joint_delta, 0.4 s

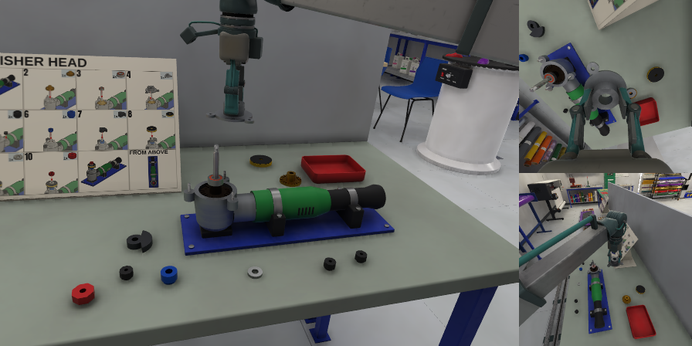R joints 47 97 251 251 0 -96 -25, 708 -695 211, 0 0 -100, -38 -93 0, 41. Torso joints 687. Base. Camera 846 -5 403, -25 -86 -44, -97 25 7

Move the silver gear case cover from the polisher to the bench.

R528444508508498557472496 B500500500
